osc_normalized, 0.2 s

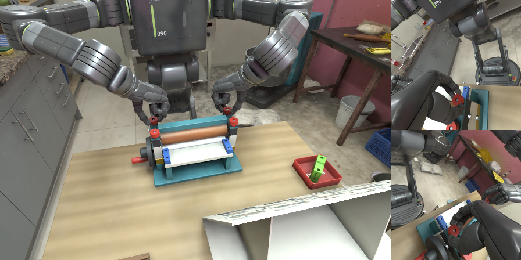R 461 -124 1060, 0 -1 -100, -46 89 0, 17, tips 14 31 124, 24 64 125, 6 64 125, -10 40 60, -21 40 55. L 466 100 1059, 1 -1 -100, 80 60 0, 17, tips 17 -33 123, 23 -65 125, 6 -65 125, -10 -41 58, -21 -40 53. Base. Camera 966 -113 1429, -75 17 -64, 23 97 -1

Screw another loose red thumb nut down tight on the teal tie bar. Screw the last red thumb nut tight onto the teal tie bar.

[-0.001, -0.001, 0.002, 0.010, 0.002, -0.582, 0.94, -0.003, -0.008, 0.003, 0.000, 0.000, 0.000, 0.002, -0.005, -0.006, 0.000, 0.000, 0.000, -0.002, 0.000, -0.009, -0.001, -0.004, -0.001, 0.005, 0.000, -0.584, 0.95, -0.003, 0.006, 0.003, 0.000, 0.000, 0.000, 0.000, 0.000, 0.000, 0.000, 0.000, 0.000, -0.001, -0.004, -0.008, 0.000, 0.000, 0.000]
